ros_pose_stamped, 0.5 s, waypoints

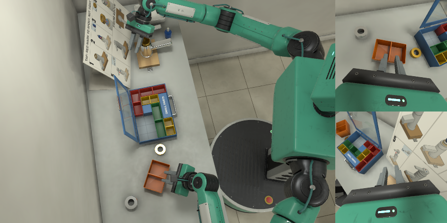R 733 -265 151, 22 67 -71, 95 -32 0, 21. L 509 246 83, 67 -10 -73, -14 -99 1, 21. Base. Camera 483 397 1296, 5 -33 -94, -99 -16 0
right_pose: {position: {x: 0.7330, y: -0.2654, z: 0.1513}, orientation: {x: -0.753, y: -0.538, z: -0.308, w: 0.222}}
right_gripper: {position: 0.0209}
left_pose: {position: {x: 0.5091, y: 0.2465, z: 0.0825}, orientation: {x: 0.929, y: -0.064, z: 0.364, w: 0.029}}
left_gripper: {position: 0.0209}
base: {forward: 0.0000, left: 0.0000, turn_left: 0.000}

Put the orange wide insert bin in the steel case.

right_pose: {position: {x: 0.7337, y: -0.2659, z: 0.1505}, orientation: {x: -0.753, y: -0.538, z: -0.308, w: 0.222}}
left_pose: {position: {x: 0.5500, y: 0.2435, z: 0.0409}, orientation: {x: 0.930, y: -0.063, z: 0.362, w: 0.027}}
